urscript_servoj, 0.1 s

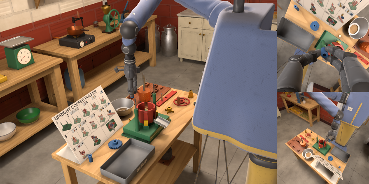R joints 111 26 -115 125 -69 4 -110, 601 -72 314, 4 -4 -100, 45 -89 6, 9, tips 0 -16 176, 15 16 178, -15 15 178. Torso joints 800. Base. Camera -177 1094 1057, 47 -75 -47, -86 -50 -6
servoj([1.9402, 0.4488, -2.0121, 2.1898, -1.2077, 0.0727, -1.9182])
rq_move(241)
set_thumb([0.000, -0.016, 0.176])
set_index([0.015, 0.016, 0.178])
set_middle([-0.015, 0.015, 0.178])
set_torso([0.800])
set_base([0.000, 0.000, 0.0000])

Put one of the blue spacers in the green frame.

servoj([1.9545, 0.4660, -2.0373, 2.2028, -1.1959, 0.0768, -1.9291])
rq_move(255)
set_thumb([0.000, -0.004, 0.171])
set_index([0.015, 0.005, 0.174])
set_middle([-0.015, 0.006, 0.175])
set_base([0.000, 0.000, -0.0001])
